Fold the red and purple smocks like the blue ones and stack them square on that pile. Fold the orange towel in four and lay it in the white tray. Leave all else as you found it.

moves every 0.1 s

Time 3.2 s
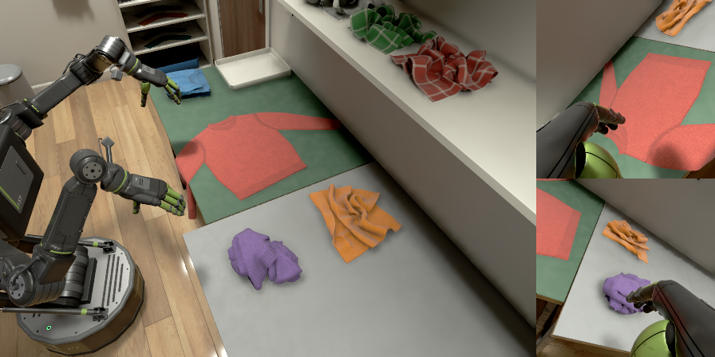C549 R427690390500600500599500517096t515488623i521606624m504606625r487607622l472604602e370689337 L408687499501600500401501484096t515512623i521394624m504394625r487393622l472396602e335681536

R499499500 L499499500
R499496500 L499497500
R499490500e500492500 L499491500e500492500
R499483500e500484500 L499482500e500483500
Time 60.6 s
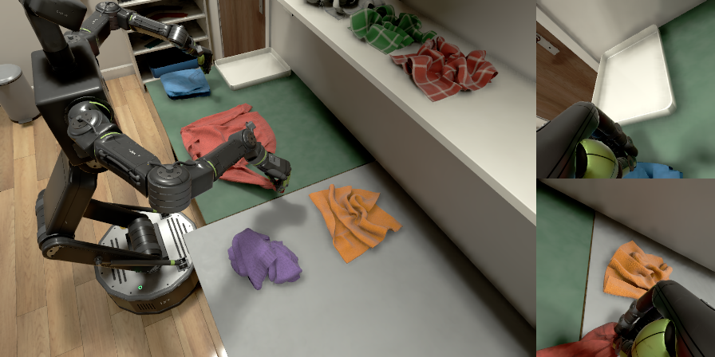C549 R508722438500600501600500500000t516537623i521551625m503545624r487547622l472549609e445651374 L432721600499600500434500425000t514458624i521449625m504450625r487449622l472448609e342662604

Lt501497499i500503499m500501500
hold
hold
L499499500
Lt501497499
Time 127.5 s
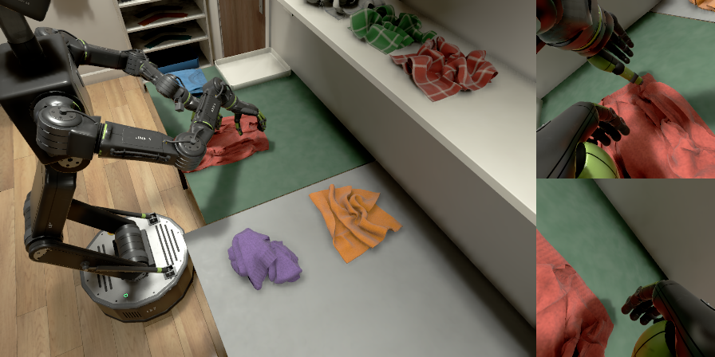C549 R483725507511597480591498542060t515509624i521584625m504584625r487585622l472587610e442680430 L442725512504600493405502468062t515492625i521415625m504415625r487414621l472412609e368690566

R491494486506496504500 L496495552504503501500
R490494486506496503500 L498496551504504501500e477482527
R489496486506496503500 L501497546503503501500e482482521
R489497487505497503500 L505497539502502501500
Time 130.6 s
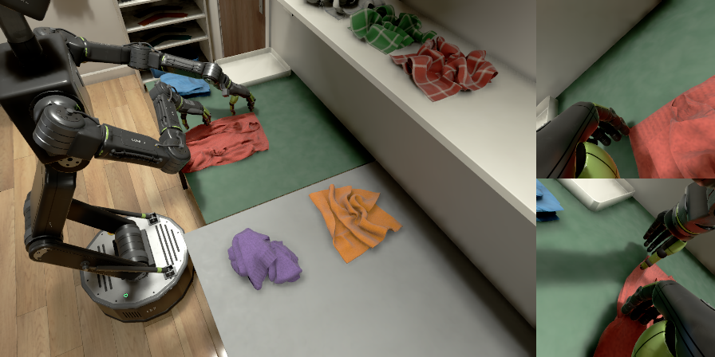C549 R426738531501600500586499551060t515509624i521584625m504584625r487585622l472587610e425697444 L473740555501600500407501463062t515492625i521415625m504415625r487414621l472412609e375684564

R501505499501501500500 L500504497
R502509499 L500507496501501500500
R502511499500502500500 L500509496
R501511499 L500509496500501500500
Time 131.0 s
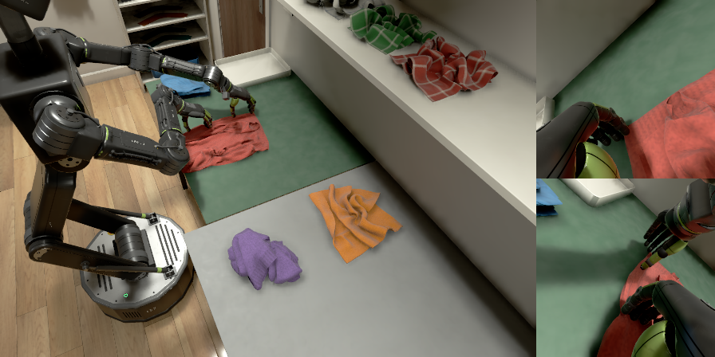C549 R427742531501600501587499550060t515509624i521584625m504584625r487585622l472587610e424699443 L474743554501600501407501463062t515492625i521415625m504415625r487414621l472412609e376685562

R501510499500501500500 L500507497
R501507499 L499505498
R501505499500501500500 L499504498
hold
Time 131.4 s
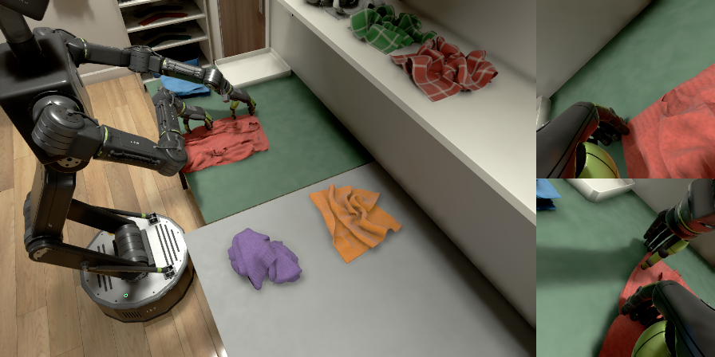C549 R428745531502600501587498549059t515509624i521584625m504583625r487585622l472587610e423700443 L474745554502600501407502464062t514492624i521415625m504415625r487414621l472412609e376686561

Rm500502501
R501504498
R500504498m500503501 L499504498t502500500
Rt501501500 Lt502499500i500499501
Rt501506500i500495500m500497501r500495500l500496500 Lt502495500i500505501m500505500r500505500l500505500
Rm500496501 Lt501495500i500505500
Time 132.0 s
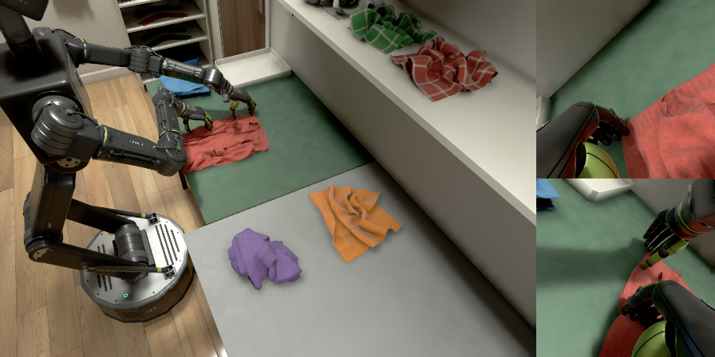C549 R428745532502600501587498549059t514509624i521584625m504582625r488584622l472585610e423700443 L474745554502600501407502464061t514492624i521416626m504416625r487415621l473414609e376686561

Ri500495500m500496501r500495500 Lt501495500i500504500m500505500r500505500l500504500
R500504498t500505500i500495500m500496500r500495500l500497499 Lt501495500m500505500r500505500l500504500
Rt500505500i500495500m500495500r500495500l500497500 Lt501499500i501505500m500505500r500505500l500505500
Ri500495500r500495500l500496500 Lm500505500r500505500
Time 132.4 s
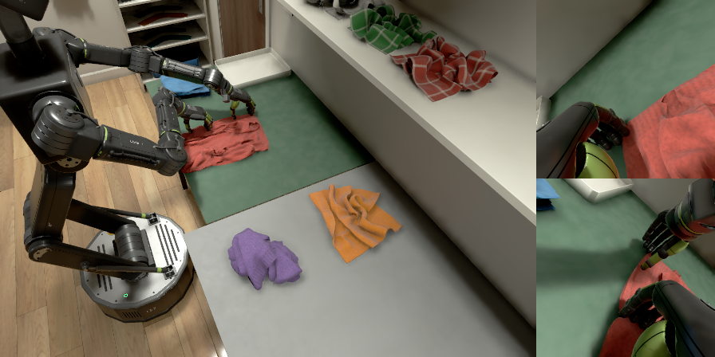C549 R428745532502600501587497549051t515513624i521577625m504580625r488577622l472580609e423700443 L474745554502600501407502464057t514492624i520417626m504422625r487422621l473420609e376686561

Rt500505500i500495500r500495500l500495500 Lm500505500r500505500l500504500
Ri500495500m500501501r500495500 Lm500505500r500505500l500505500
Rt500505500i500495500r500494500l500496500 Li500505500m500505500r500505500
Rt501500500i500495500r500494500l500495500 Lm500505500r500505500l500505500
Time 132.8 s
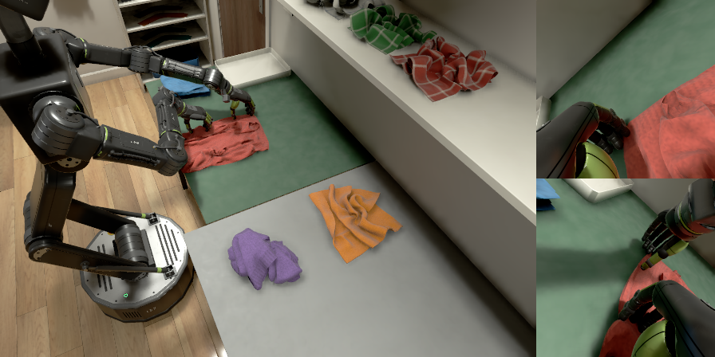C549 R428745532502600501587498549046t515515624i521573626m504580625r488572622l472575609e423700443 L474745554502600501407502464054t514492624i521418626m504428625r487428621l472426609e376686561

Ri500494500r500494500l500495500 Lm500505500r500505500l500505500
Ri500494500r500494500l500495500 Li500505500m500505500r500505500l500505500
Ri500493500r500494500l500495500 Lm500505500r500505500l500505500
Ri500493499r500494499l500495500 Lm500506500r500505500l500505500
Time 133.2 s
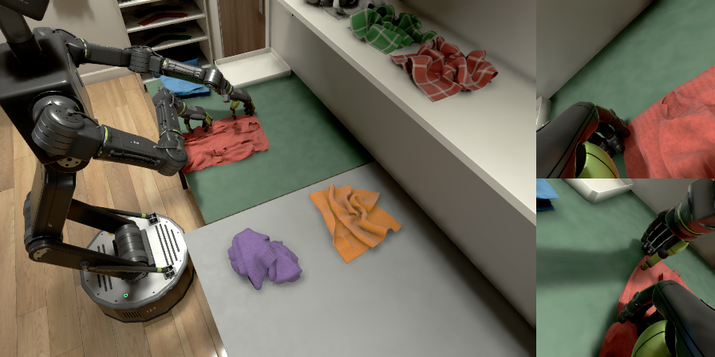C549 R428745532502600501587498549045t515514624i521569626m504580625r487565622l472569609e423700443 L474745554502600501407502464051t514492624i521418626m504434626r487435621l472432609e376686561

Ri500492499r500494499l500495500 Lm500506500r500505500l500505500
Ri500492499r500494500l500494500 Lm500506500r500505500l500505500
Rr500495500l500494500 Lm500506500r500505500l500505500
Ri500494500r500495500l501494500 Li501500500m500506500r500505500l500506500
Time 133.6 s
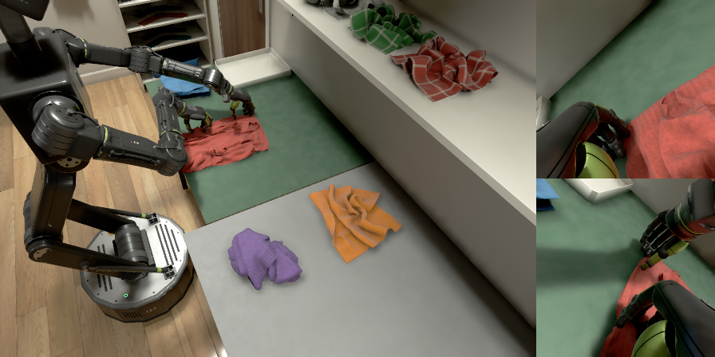C549 R428745532502600501587497549041t515514624i521562626m504580625r487558622l472561609e423700443 L474745554502600501407502464047t514492624i521419626m504441626r487441621l472438609e376686561

Ri500494500r500494500l501494500 Lm500506499r500505500l500506500
Ri499493499r500495500l500494500 Lm500507499r500505500l500506500
Ri499492499r500494500l500495500 Lm500506500r500505500l501506500
Ri500492499r500494499l500494500 Lm500505500r500505500l501506500
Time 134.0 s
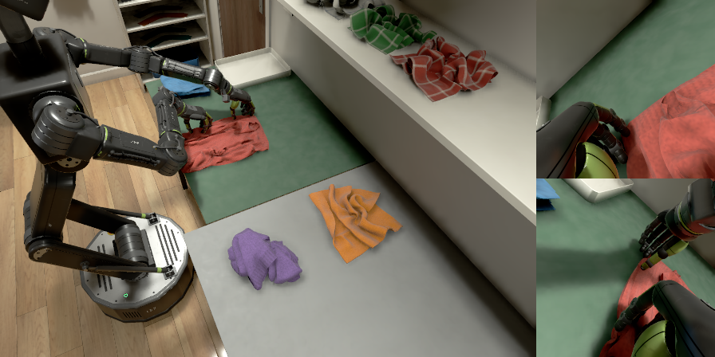C549 R428745532502600501587497549039t515514624i521557626m504580625r487552622l472554609e423700443 L474745554502600501407502464043t514492624i521418626m504449626r487447622l472446610e376686561

Ri500493499l500495500 Lt501493500i500501500m500501499r500498500l500501500
Ri500492498 Lt502483499i500506500m500503498r500491500l500490500
Rt500505500i499496499r500503500l500501500 Lt502473497i500512499m501505497
Rt501515498i499494498m500497500r500512500l500512500 Lt503468494i500516498m501507497r500495500l500493500
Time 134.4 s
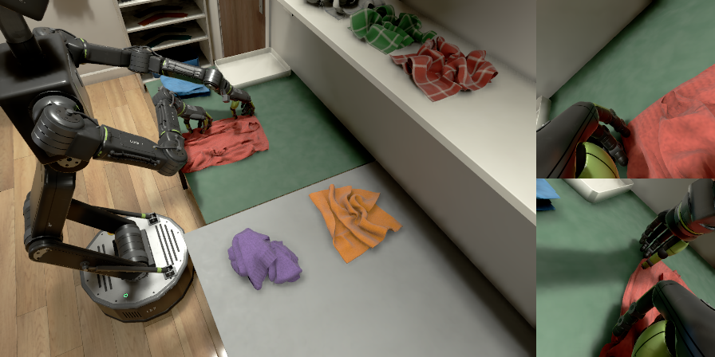C549 R428745532502600501587497549035t515515624i521550625m504580625r487549621l472550609e423700443 L474745553502600501407502464030t515482624i521420625m504452624r487441622l472441610e376686561

Rt502525496i499490496m500494500r500511500 Lt503473493i500516497m501508497r500502500l500501500
Rt502529493i499486494m500491499r500506500l501508500 Lt502481495i500514498r500506500l500505500
Rt502522494i499489495m500490499r500500501l501500500 Lt501484495i500511498m500504499r500506500l500506500
Rt502518494i499488495m500490499r500497500l500497500 Li500509499r501505500l500505500
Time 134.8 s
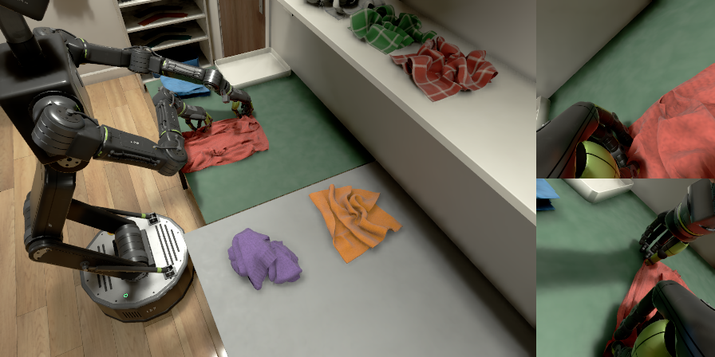C549 R428745532502600501587497549014t514532623i517546624m504577624r487558621l473560610e423700443 L474745553502600501407502464006t516466622i521435623m505456623r487445622l472443610e376686561

Rt503518494m500491499r500497500l500496500 Lt501483494i499507499r501505500l500505500
Rt503519493m500491499r500496500l500496500 Li499505499
Rt502519493 Lt501483494i500504499r500503500l501503499
Rr500497500l500498500 Lt501483494i500504499r500502500l501502499
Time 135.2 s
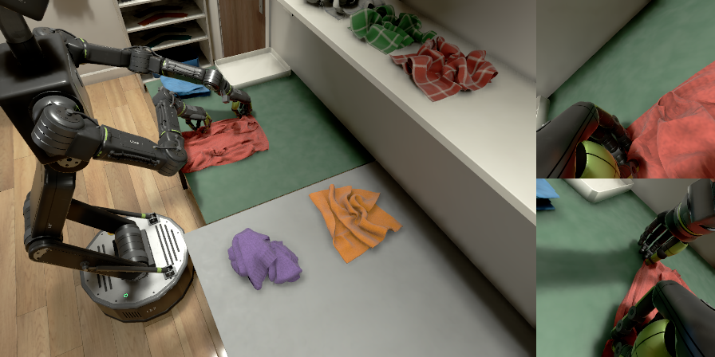C549 R428745532502600501587497549008t515535622i523545624m504571624r487554622l472556610e423700443 L474745553501600500407501464001t517465622i520441622m505456624r488450622l472448609e376686561

Rt502518493m501494499l500498500 Lt501483494r500502500l500502500
Rt502518493m501494499r500498500 Lt501483494r500502500
Lt501483494i500502500
Rm500494500 Ll500501500
Rt503518494r501499500l500499500 Li500502500
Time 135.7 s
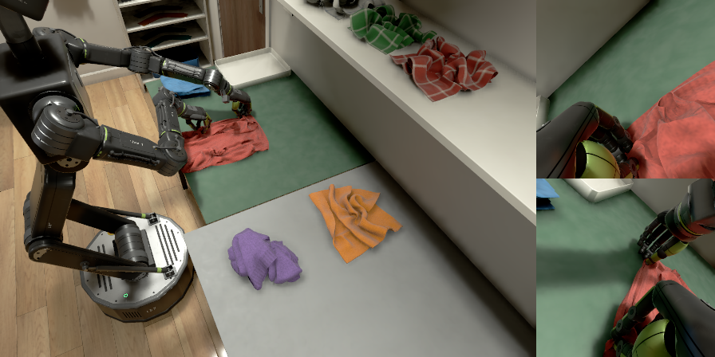C549 R428745532502600501587497549006t514537622i523545624m504570624r487552622l472554610e423700443 L473745553501600500407501464000t517463622i521443622m505456624r488453622l472451609e376686561

Rm500494499 Lt500483493i500503499
Rm500493499r500498500l500499500
Rt504517493l500499500
hold
Rl500499500
Rr500499499
hold
hold
hold
Rt504517493
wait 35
R498500497500500502500 L501499500502500500500
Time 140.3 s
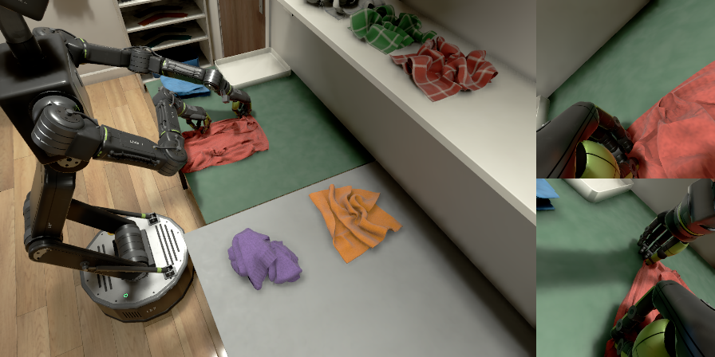C549 R428745532502600501587497549003t514539622i523546624m504568624r487550621l472551610e423700443 L473745553501600500407501464000t517463622i521444622m505456624r488453622l472451609e376686561

R498495497501500502500 L501495500503499501500e504494500
R499490497502500503500m501495499 L502489498505499501500
R500486496503500503500t504517493m500496499r500499500l500499500 L502485496506499502500
R501485494503500502500 L501485493506499503500t500486494
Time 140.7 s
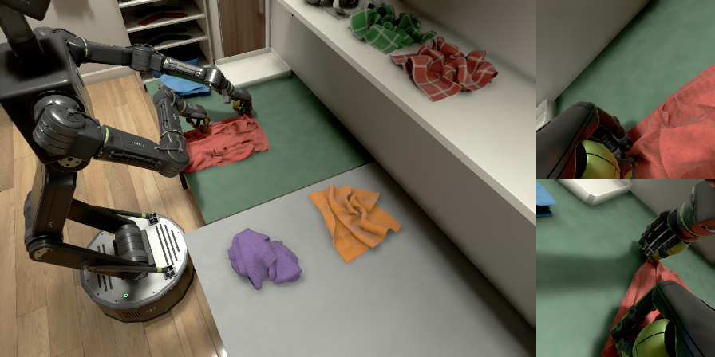C549 R428741531499600504587499549000t513540622i523546624m504564623r487550621l472551610e424700441 L474742553499600507407501463000t518459621i521443622m505455624r488453622l472451609e378684561

R502487493503500502500r500498500e508496492 L502487492507499502500
R503489492504501503500m500498500 L503490491507500502500
R504491490504501502500t505516494 L505491489507500501500
R504492488504500502500l500499500 L506491487508499500500
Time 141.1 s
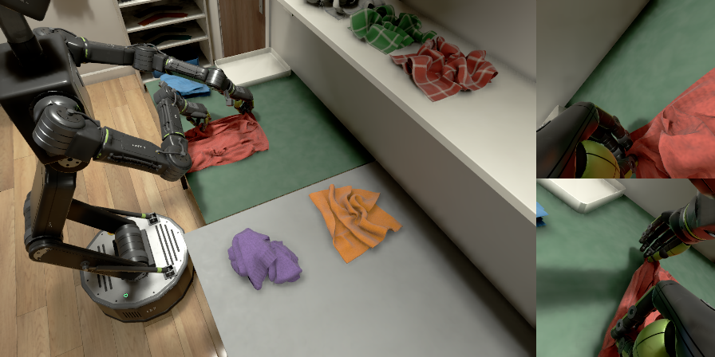C549 R430737528496599509588499548000t512541621i523546624m504563624r487548622l472551610e427699436 L476738550496598517407503462000t518459621i521443623m505455624r488453622l472451609e382682557

R505493487504501502500m500498499 L506492484508499500500
R506495486504501502500t505516493 L507494484507500500500
R506497486503501502500 L506496485507500499500
R505498487503501502500 L505499486507500499500
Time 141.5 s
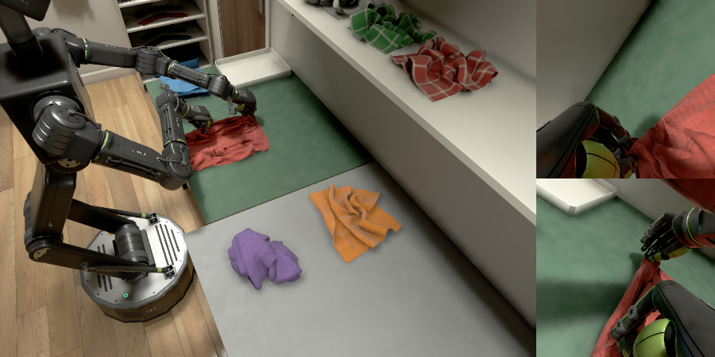C549 R432735522493599515588500547000t512542621i523546624m504562624r487548622l472550610e429700428 L479735543496596528408507462000t518459621i521443623m505455624r488453622l472451609e387681551

R504500488503501501500 L505501487506500500500
R504502488503501501500 L505502487506500500500
R504504488503500501500 L505504488506500499500
R505506488502500501500 L504506488505500499500
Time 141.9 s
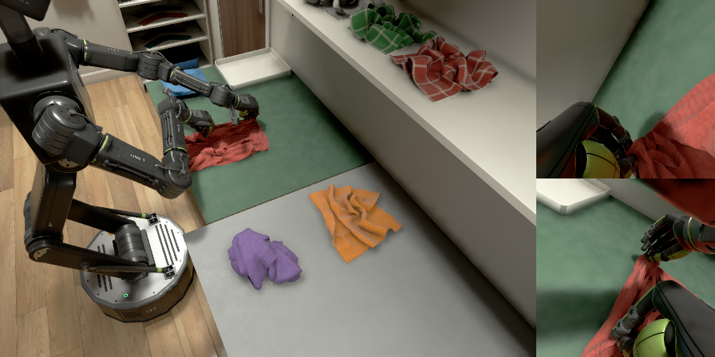C549 R434736517491598520589499546000t512542621i523546624m504563624r487548622l472550610e429701421 L482737538497593536408511463000t518459621i521443623m505455624r488453622l472451609e391681543

R504507489502501502500e501499485 L504508488505500499500e509497481
R503507490502501501500 L504509489504500499500e509495481
R503507492502500501500 L503507492503500499500e508497483
R502506494 L501506494503500500500
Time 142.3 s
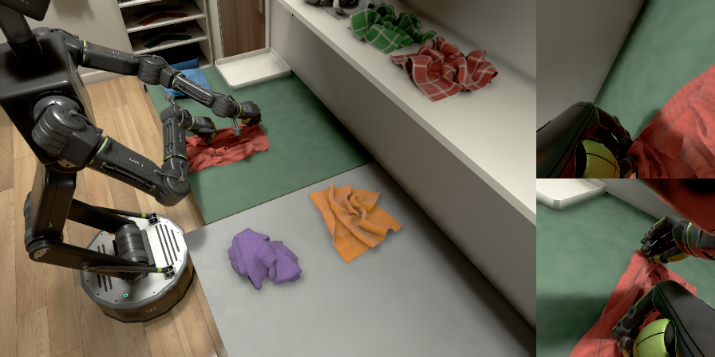C549 R436739513489597523589499545000t512542621i523546624m504563624r487548622l472550610e429701414 L484741534497591542408514464000t518459621i521442623m505455624r488453622l472451609e394680536

R501504496 L501503496
L500502498
R499501499 L499500499
hold
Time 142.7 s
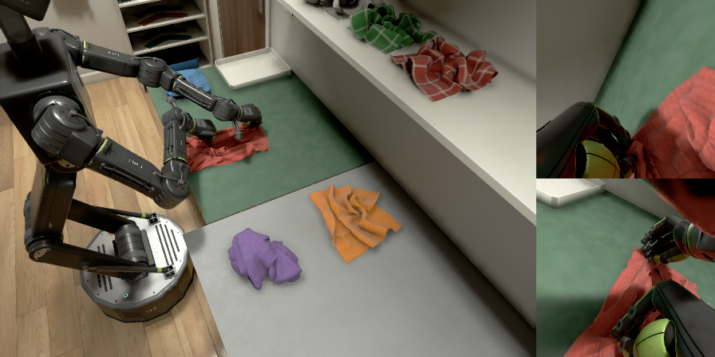C549 R437741512489597523589500546000t512542621i523546624m504563623r487548622l472550610e428701413 L484742532497590544408514464000t518459621i521442623m505455624r488453622l472451609e395680532

hold
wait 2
R498499501 L498499501
R498499502
hold
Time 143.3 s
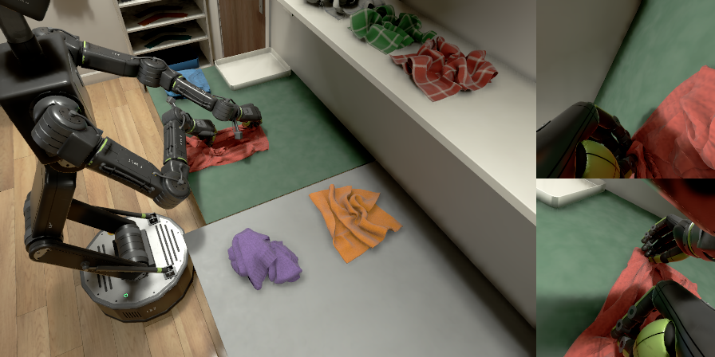C549 R437741512489597523589500546000t512542621i523546624m504563623r487548622l472550610e428701413 L484742533497590544408514464000t518459621i521442623m505455624r488453622l472451609e395680533

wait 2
Rt505512496i497491496r500501500l500502500 Lt499490496i500502499m500502498r499498500l500498500
R499500500t504499500i498503500m500503501r500509501l499507501 Lt498502500i500495501m499490500r499488501l498491501
Rt503485503i499518502m500508502r499519501l499519501 Lt497516503i500487502m499479501r499478501l499479501
Rt503480503i499526501m500509501r500519500l500520500 Lt497522504i500486502m499474502r499475501l500478500
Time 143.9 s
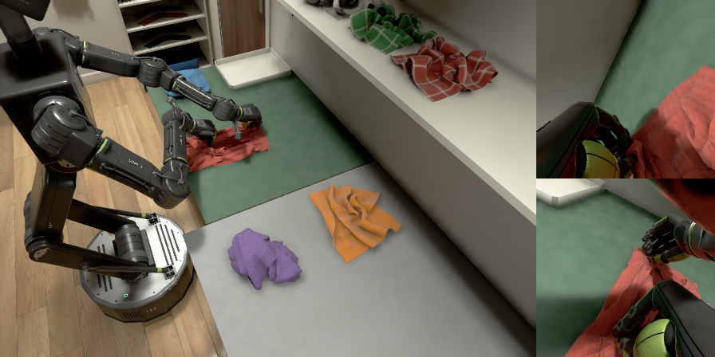C549 R437741512489597523589500546005t512539622i522551626m504566625r487557622l471558611e428701413 L484742533497590543408514464005t517462621i521437624m504446624r487441623l470441610e395680533

Rt503480503i499523500m500508501r501512499 Lt498522503m500481501r501485499l501486499
Rt501490501i499513499r501511499l501507499 Lt499516501m500490500l501492499
Rt500497500m501503500r501509499l501505499 Lt500511500l501496499
Rr501508500l501503499
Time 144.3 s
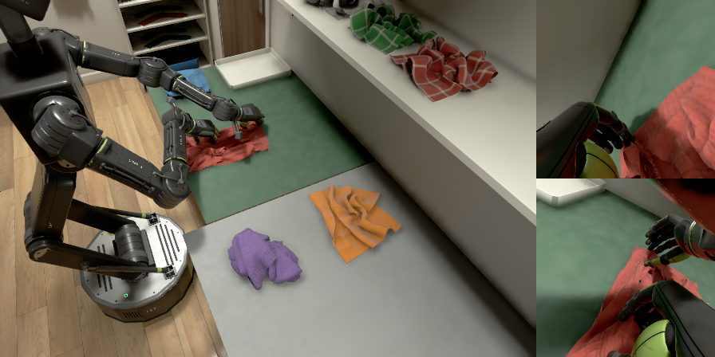C549 R437741512489597523589500545038t515521625i521572625m504574625r488573621l472573610e428701413 L484742533497590544408514464042t514484624i521427625m504427625r488427622l472425609e395680533

Rm501500500r500502500 Lt501503500
Rr500498501 Lt501499500r500503500l500503500
Lt501487499i500504500m500503500r500505500l500505500
Rm499499500r500498500 Lt502478497i500509499m500505499
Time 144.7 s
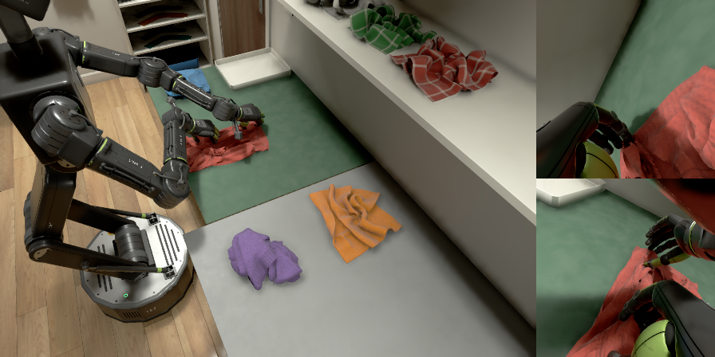C549 R437741512489597523589500545038t515521624i521573625m505574625r488574622l473575609e428701413 L484742533497590543408514464040t515483624i521428625m504427625r488429622l472427609e395680533

Lt502473494i500512498m500507498
Rm499498500 Lt502484496m500506498r500504500l500504500
L499500501t500496500i500503500m500504500r500506500l500506500
R499500500 Lt499505503i500499501
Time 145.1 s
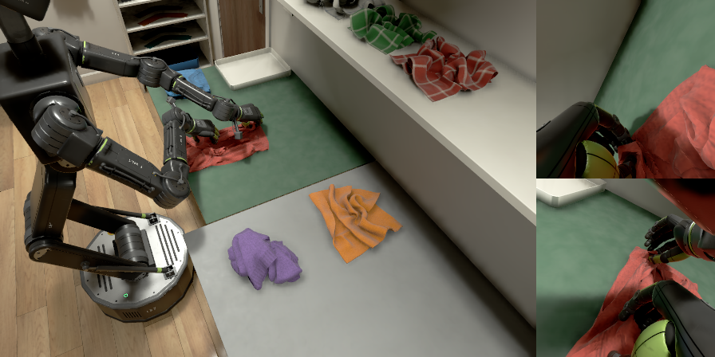C549 R437741512489597523589500545037t515521624i521573625m504573625r488573621l473575609e428701413 L484743533497590543408514464008t516460620i521439623m504434624r488434622l472432609e395680533

R499501500 L499500500t499507503r500504500l500505500
R498501500m501499500 L498500500m500502501r500504500l500504500
R499501500 L498501500t500504501
R499501500 Lt500504501r500503500l501502500
